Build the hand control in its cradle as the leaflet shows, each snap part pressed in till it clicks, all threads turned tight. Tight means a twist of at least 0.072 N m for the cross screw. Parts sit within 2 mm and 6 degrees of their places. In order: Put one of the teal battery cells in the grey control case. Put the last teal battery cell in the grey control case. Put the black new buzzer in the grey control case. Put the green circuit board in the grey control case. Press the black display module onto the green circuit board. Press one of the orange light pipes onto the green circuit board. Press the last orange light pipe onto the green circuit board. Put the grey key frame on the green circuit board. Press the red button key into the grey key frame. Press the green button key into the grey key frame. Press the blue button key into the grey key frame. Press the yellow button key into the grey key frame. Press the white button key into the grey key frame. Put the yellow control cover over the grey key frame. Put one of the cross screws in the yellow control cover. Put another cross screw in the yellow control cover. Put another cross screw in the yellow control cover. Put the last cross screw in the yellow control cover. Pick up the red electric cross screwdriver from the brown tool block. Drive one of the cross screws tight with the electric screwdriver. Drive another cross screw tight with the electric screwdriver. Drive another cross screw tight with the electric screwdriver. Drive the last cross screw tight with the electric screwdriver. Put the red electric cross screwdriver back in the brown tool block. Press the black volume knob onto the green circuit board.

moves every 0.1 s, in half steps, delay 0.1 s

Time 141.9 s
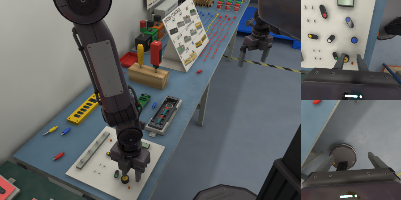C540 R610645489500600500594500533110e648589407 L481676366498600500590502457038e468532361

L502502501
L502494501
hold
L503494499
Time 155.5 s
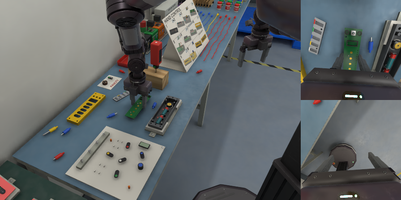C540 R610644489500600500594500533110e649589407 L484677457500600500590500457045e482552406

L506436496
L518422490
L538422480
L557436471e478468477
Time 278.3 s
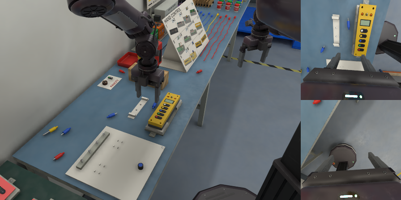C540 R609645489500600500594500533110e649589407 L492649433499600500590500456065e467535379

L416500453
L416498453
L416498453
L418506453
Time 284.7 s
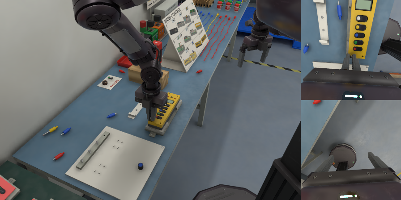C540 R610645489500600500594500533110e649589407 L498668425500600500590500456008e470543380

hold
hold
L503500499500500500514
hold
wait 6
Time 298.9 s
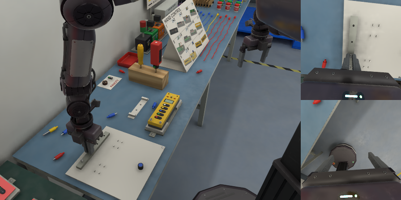C540 R610645489500600500594500533110e648589407 L443675391500600500590500457008e468536369

L503490499
L503476499
L502454501
L505432503
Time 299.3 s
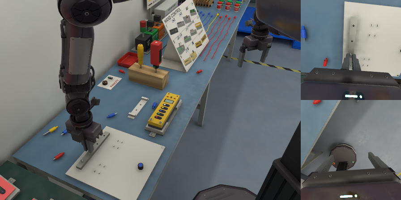C540 R609645489500600500594500533110e649589407 L443671391500600499590500457008e468535367

L516418509
L535412525
L553426542
L571454557
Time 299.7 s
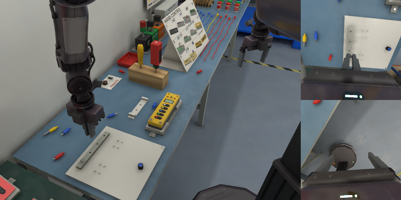C540 R610645489500600500594500533110e649589407 L448654395499600500590501457008e467522358

L582480566
L584494572
L585498570
L586500571
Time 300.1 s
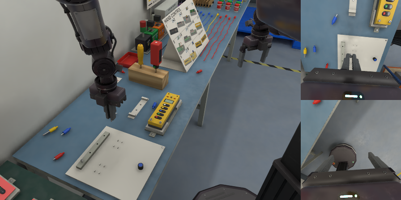C540 R610645489500600500594500533110e648589407 L465650410499600500590500457008e467522360

L585500568
L585498570
L585498570e501534564
L586498571
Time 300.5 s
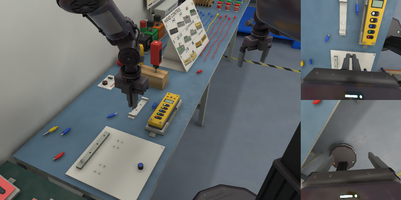C540 R610645489500600500594500533110e649589407 L483650425500600500590500457008e467530369

L585498570
L585500568
L585498570
L584498567
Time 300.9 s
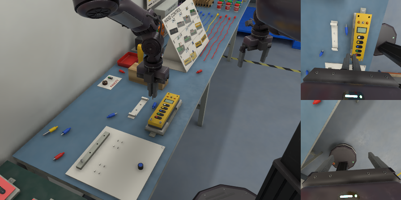C540 R610645489500600500594500533110e649589407 L502650441500600500590500457008e469538385

L584500567e536532585
L585506568e543530588
L577522562
L563544551
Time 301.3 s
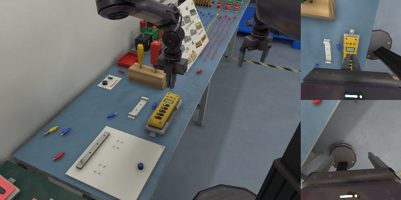C540 R610645489500600500594500533110e649589407 L520651456500600500590500457008e477546403

L542552533
L518546513
L503530499
L499512497
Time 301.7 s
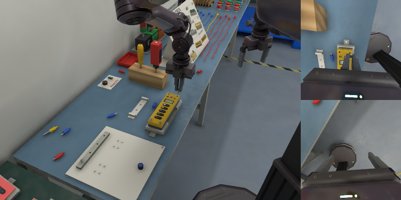C540 R610645489500600500594500533110e649589407 L527662462499600499590500457008e486553413

hold
L501498498
hold
hold
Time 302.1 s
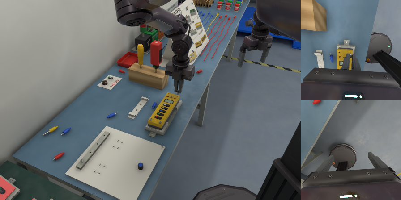C540 R610645489500600500594500533110e649589407 L527662462500600500590500457008e487554413

L499504497
L496510498
L499510497
L501508498
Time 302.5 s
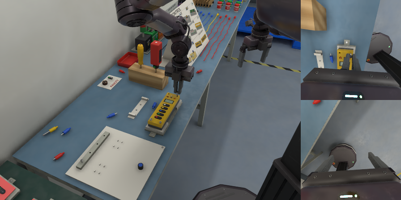C540 R610645489500600500594500533110e649589407 L526664462500600500590500457008e487555412

hold
hold
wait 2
L500500500
hold
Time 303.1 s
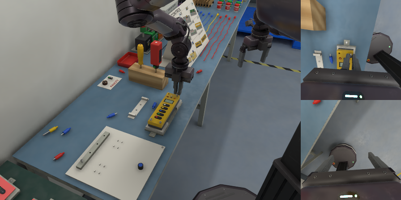C540 R610645489500600500594500533110e649589407 L527665462500600500590500457008e487555412

hold
hold
L499506497
L499514497
L501516498
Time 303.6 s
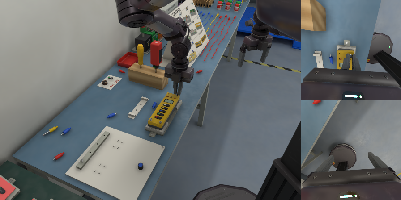C540 R610645489500600500594500533110e649589407 L526666462500600500590500457008e488555413

L501512498
L501506498
hold
hold
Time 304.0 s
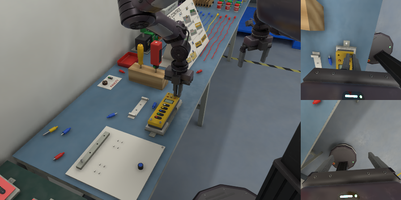C540 R610645489500600500594500533110e649589407 L527668462500600500590500457008e489556413

L500502500500500500514
hold
L500502500502500501500
hold
L502500496
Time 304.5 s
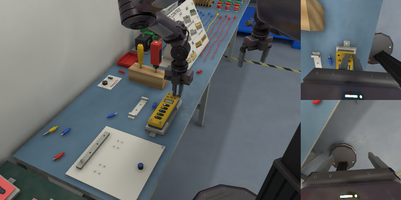C540 R610645489500600500594500533110e649589407 L526668462500600500590500457021e489557413

hold
L502490496
L502474496
L491454491
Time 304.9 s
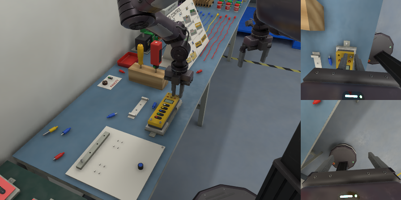C540 R610645489500600500594500533110e649589407 L526668462500600500590500457022e489556412

L475436478e460464477
L457438458e450456460
L440458439
L429478430
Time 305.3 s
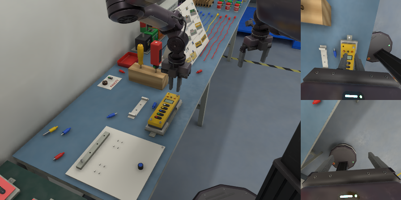C540 R610645489500600500594500533110e649589407 L521656458500600500590501457022e480549407

L424492426
L423498427
L423500427
L425500428
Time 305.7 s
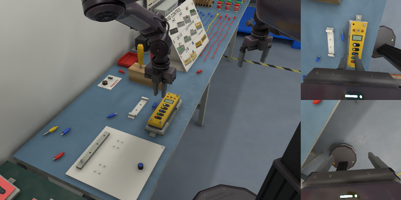C540 R609645489500600500594500533110e649589407 L504653442500600500590500457022e471542390

L425498428
L426498426
L425498428
L425498428
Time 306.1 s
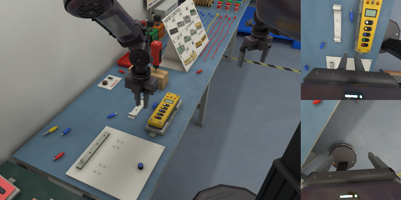C540 R610645489500600500594500533110e649589407 L487654426500600500590500457022e467533374

L423498427
L426498426
L426498426
L426498426
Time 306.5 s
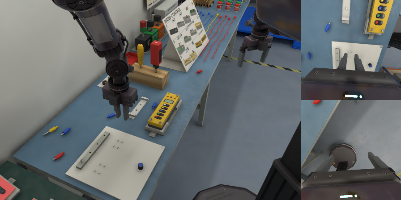C540 R609645489500600500594500533110e649589407 L470653410500600500590500457022e467526363

L425498428
L425500428
L425502428
L430510433
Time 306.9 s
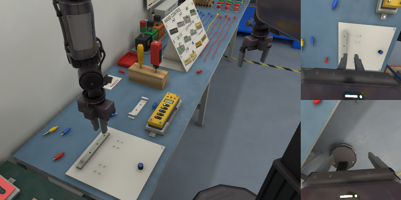C540 R610645489500600500594500533110e649589407 L453654395500600500590500457022e468520356

L438526438
L455536455
L478534477
L495524491
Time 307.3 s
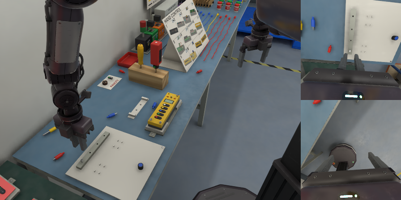C540 R609645489500600500594500533110e648589407 L438659382500600500590500457022e468523357

L501510498
hold
hold
hold
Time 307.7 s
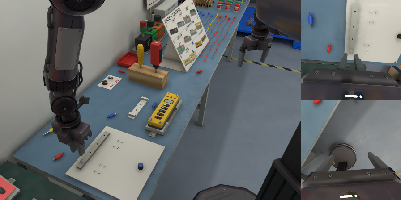C540 R610645489500600500594500533110e648589407 L437663381500600500590500457022e468526359

hold
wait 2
L504498500
hold
hold
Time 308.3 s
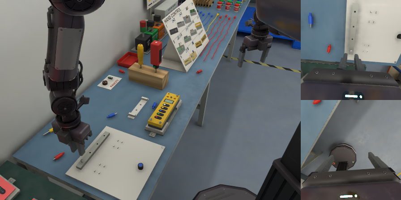C540 R609645489500600500594500533110e648589407 L438663381500600500590500457022e468526359

hold
L503512499
L503528499e498526523
L504540500e499536530
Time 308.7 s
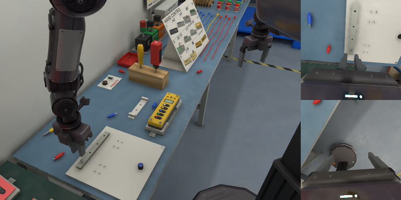C540 R610645489500600500594500533110e648589407 L438665381500600500590500457022e468527360

L503542503
L504538500
L503524497
L503510497
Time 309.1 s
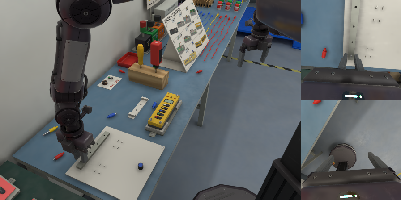C540 R609645489500600500594500533110e648590407 L438674381500600500590500457022e468536366

hold
hold
hold
L502498501500500500478
hold
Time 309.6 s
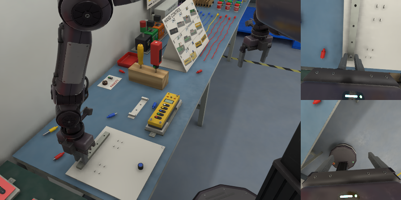C540 R610645489500600500594500533110e648590407 L438675381500600500590500457022e468536366

hold
hold
hold
hold
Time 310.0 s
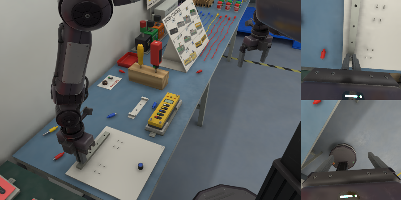C540 R610645489500600500594500533110e648590407 L438675381500600500590500457008e468536366

L501490498
L501476498
L503456499
L504436500
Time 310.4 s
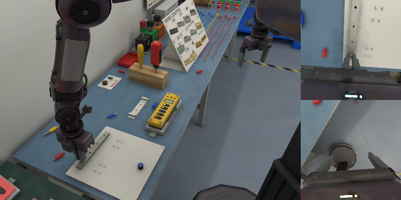C540 R609645489500600500594500533110e648590407 L438670381500600500590500457008e468532363

L513420510
L527414523
L543426542
L558450560
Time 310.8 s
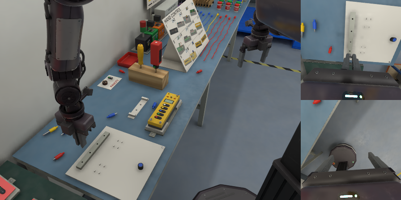C540 R610645489500600500594500533110e648590407 L442654385499600500590501457008e468521356

L570474574
L572492577
L573500575
L572498577
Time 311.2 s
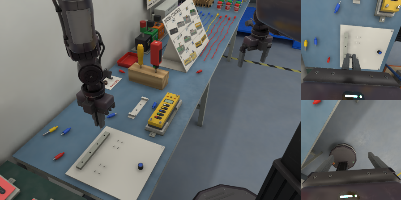C540 R610645489500600500594500533110e648590407 L456650401500600500590500457008e468519356

L573498575
L575498576
L575498576e496532557
L573498575
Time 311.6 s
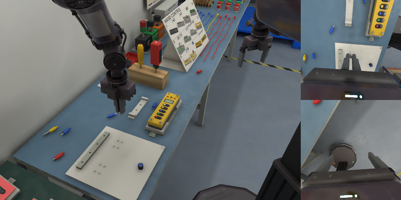C540 R610645489500600500594500533110e649590407 L472650418500600500590500457008e467526364

L572498577
L573500575
L573500575
L573498575
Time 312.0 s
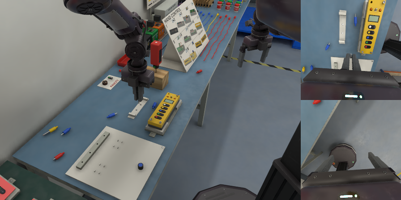C540 R610645489500600500594500533110e649590407 L488650435500600500590500457008e467533378

L571498575
L573498575
L573502575e535528587
L573506575
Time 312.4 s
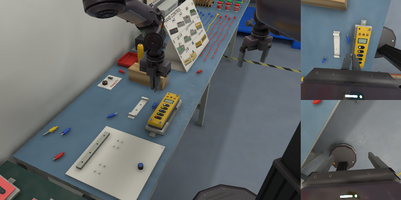C540 R610645489500600500594500533110e649590407 L504650452500600500590500457008e472541394

L564522567
L553544553
L535552534
L516544514
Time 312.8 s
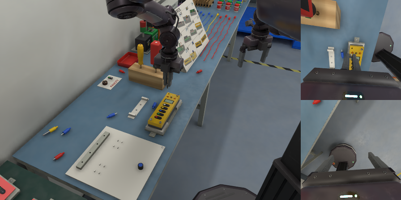C540 R610645489500600500594500533110e649589407 L517657466500600499590500457008e482548410

L503528499
hold
hold
L501498498
